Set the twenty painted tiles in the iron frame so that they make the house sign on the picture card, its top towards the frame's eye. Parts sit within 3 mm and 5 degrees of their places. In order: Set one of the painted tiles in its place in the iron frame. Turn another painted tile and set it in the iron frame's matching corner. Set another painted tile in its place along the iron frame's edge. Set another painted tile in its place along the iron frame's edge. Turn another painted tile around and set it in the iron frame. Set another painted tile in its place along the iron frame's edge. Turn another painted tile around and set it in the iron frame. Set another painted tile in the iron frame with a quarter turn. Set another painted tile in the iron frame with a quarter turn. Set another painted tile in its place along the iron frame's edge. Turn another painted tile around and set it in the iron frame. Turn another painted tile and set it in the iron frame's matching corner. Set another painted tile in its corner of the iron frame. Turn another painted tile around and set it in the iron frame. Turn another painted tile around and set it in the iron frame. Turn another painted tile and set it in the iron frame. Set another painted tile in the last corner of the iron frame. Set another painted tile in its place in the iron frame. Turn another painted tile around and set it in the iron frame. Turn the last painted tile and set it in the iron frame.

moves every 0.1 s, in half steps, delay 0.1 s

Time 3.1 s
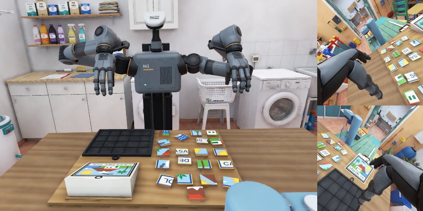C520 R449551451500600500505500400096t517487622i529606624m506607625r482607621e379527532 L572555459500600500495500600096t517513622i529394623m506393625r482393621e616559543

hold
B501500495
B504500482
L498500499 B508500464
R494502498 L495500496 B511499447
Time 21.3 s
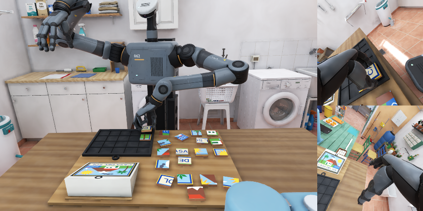C520 R404510460500600500471500404096t517487622i529606623m506607625r482607621e369505553 L481611485508600500600492495046t516485623i526422625m506422624r486458557e589548492

L500516500
L498516499t500494500i500502500m500503500
L500512500t500498500i500501500m500501500
L502506501t500501500i500499500m500499500
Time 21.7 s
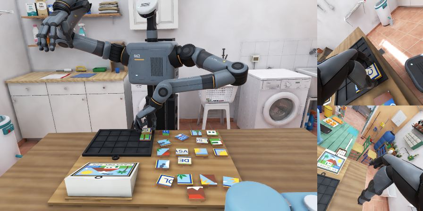C520 R404510460500600500471500404096t517487622i529606623m506607625r482607621e369505553 L481614485508600500600492495047t516485624i526422625m506422625r486458557e589550492

Lt500501500i500499500
L500498500t500502500i500498500m500498500
L500484500t500502500i500497500m500497500
L501470498t500504500i500496500m500496500
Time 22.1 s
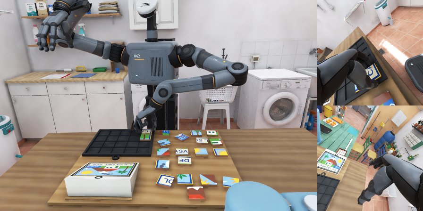C520 R404510460500600500471500404096t517487622i529606623m506607625r482607621e369505553 L481612485508600500600492495052t516488624i527419625m506419625r486458557e589549492

L512468486500494500500r500501502
L524474470500486503500r500501505
L541484451500476506500r500502506
R503498500 L557492435499470507500t501500500r500501506
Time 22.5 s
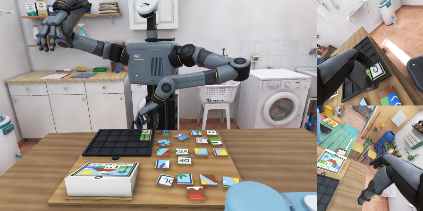C520 R404510460500600500471500404096t517487622i529606623m506607625r482607621e369505553 L486607479506600500600494505057t516490624i527417625m506417625r487459561e594543496

L566496425499466507500r500501505
L566500422499464507500
L554506436498470506500
R497500500 L539510452499478504500
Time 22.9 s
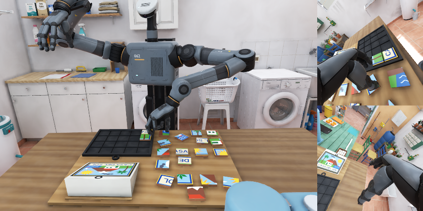C520 R405510460500600500471500404096t517487622i529606623m506607625r482607621e369505553 L499608464500600501596499529057t517490624i527417625m506417625r487460566e601535504

L524516470499486502500
L512518484499492502500e500502500
L505514494
L501508498
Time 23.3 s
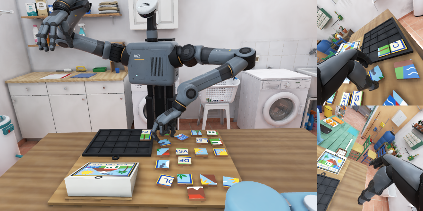C520 R404510460500600500471500404096t517487622i529606623m506607625r482607621e369505553 L502611459499600500593501536057t517490624i527417625m506417625r487460566e602534505

hold
hold
hold
L497516500501500498500
L494532500t500498500i500502500m500502500
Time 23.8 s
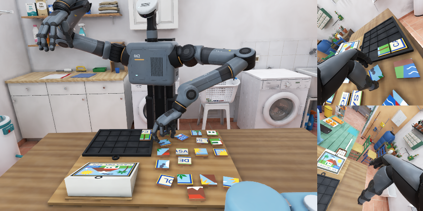C520 R404510460500600500471500404096t517487622i529606623m506607625r482607621e369505553 L502612459499600500593501536057t517490624i527417625m506417625r487460566e601536504

L496532502501502498500t500496500
L499524502t500498500m500502500
L500512500498500499500t500495500i500505500m500505500
R502500501 L502508501m500505500
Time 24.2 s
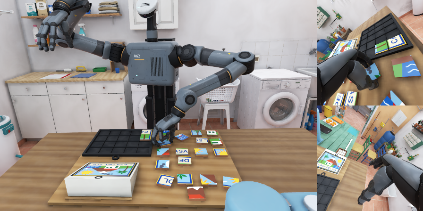C520 R404510460500600500471500404096t517487622i529606623m506607625r482607621e369505553 L501617459500600501594500535053t517488624i527419625m506419624r487460566e600540503

Li500505500
L503506500i500505500m500503500
L503494500t500499500i500501500m500501500
L498478499t500495500i500501500m500502500r500500499
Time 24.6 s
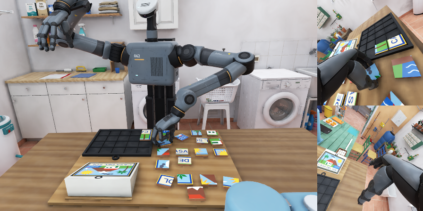C520 R404510460500600500471500404096t517487622i529606623m506607625r482607621e369505553 L501617459500600501594500535048t517487624i526421625m506423625r487460566e600539504

L480458493500506500500t500492499i500502500m500504499r500500497
L459452486500514500500
L432464472500522500500t501492499i500504499m500507498r500500497
L407480463502528501500i500505499r500500497
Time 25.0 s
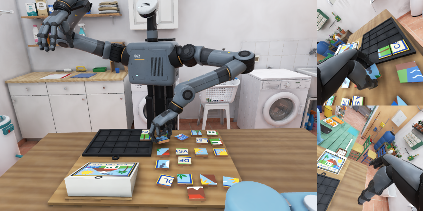C520 R405510460500600500471500404096t517487622i529606623m506607625r482607621e369505553 L495609457500600500596500529047t517485624i526422625m506423625r487460564e596540497

R497502497 L394492457502534501500r500500497
L394498457499534502500i500503500m500506499r500500497
L411502467499528502500
L435506477499522502500t500491499m500505499r500499497
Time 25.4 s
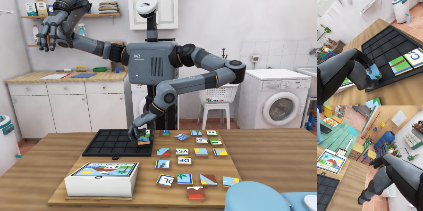C520 R404510459500600500471500404096t517487622i529606623m506607625r482607621e369505553 L473608448500600501600500505046t517486624i526423624m506424624r487460560e576549482

R503498503 L461514487499514502500e456506477
L483518493e475506489
L495512496498502499500r500499499
hold
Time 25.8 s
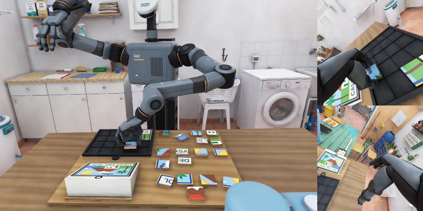C520 R404510460500600500471500404096t517487622i529606623m506607625r482607621e369505553 L466611445500600501600500496046t517486623i526423625m506424624r487459557e570551479

L500500500499500502500
hold
hold
L499498502
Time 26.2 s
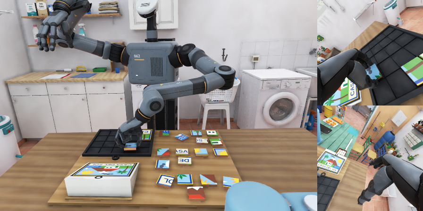C520 R404510460500600500471500404096t517487622i529606623m506607625r482607621e369505553 L466611445500600500600500495046t517486623i526423625m506424624r487458557e570551479

hold
R499500502
L500500500501500498500
L497506497510502498500
L494514498517506499500
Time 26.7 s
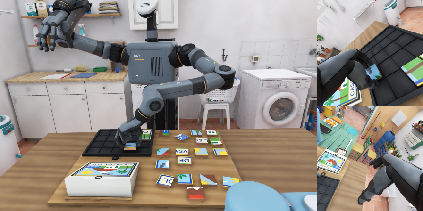C520 R404510460500600500471500404096t517487622i529606623m506607625r482607621e369505553 L465612445501600505600500494046t517486623i526423625m506424624r487458557e568551479

L496518499
L499518502t499494500i500502500m500504500r500499500
L502512501t500498500i500501500m500501500
R503498503 L502506501t500501500i500499500m500499500r500501500
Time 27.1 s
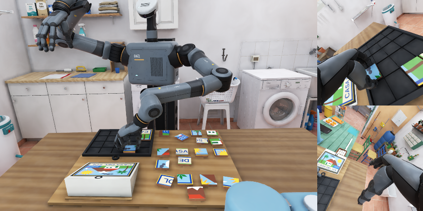C520 R404510460500600500471500404096t517487622i529606623m506607625r482607621e369505553 L465615445501600508600500492047t516486624i526423625m506423625r486457557e566553478

Lt501501500i500498500r500501500
L500498500t500502500i500498500m500498500
L500484500t500502500i500497500m500497500
L503470500t500504500i500496500m500496500
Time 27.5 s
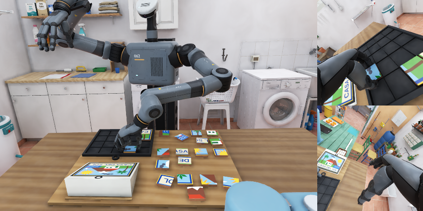C520 R404510460500600500471500404096t517487622i529606623m506607625r482607621e369505553 L465614445501600508600500493051t517488624i527420625m506421625r487458557e566553478

L517468499t500502500i500496500m500495500r500501504
L535476496m500497500r500501505
L561484495r500501507
R501500498 L582486492499498502500r500500506
